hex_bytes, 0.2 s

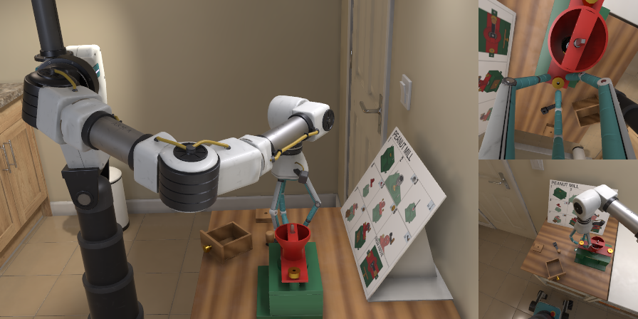R 86 658 1077, -1 100 -5, -97 0 23, 37, tips 0 -25 200, 22 12 199, -22 13 200. Camera 779, -2 40 92, 100 6 0

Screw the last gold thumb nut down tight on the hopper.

7F77F78048067E67DCC9B800800800800800800800800800
